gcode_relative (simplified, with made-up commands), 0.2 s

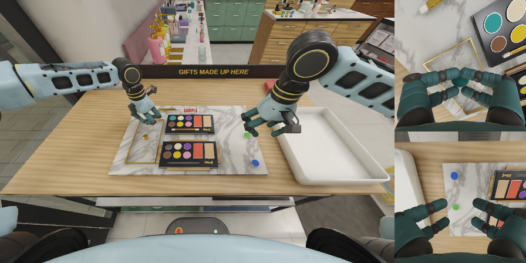R 376 -198 157, 0 0 -100, 0 100 0, 37, tips 19 -27 111, 19 27 111, -19 27 111, -19 -26 111. L 510 205 57, -2 -3 -100, -47 -88 3, 0, tips 19 7 108, 19 -8 109, -19 -9 110, -19 9 110. Base. Head 0 52. Camera 129 0 481, 61 0 -79, 0 -100 0

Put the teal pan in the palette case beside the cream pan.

T2 G91 G1 X-32.1 Y-27.5 Z-3.1 A-0.9 B0.8 C-5.1 S0.0
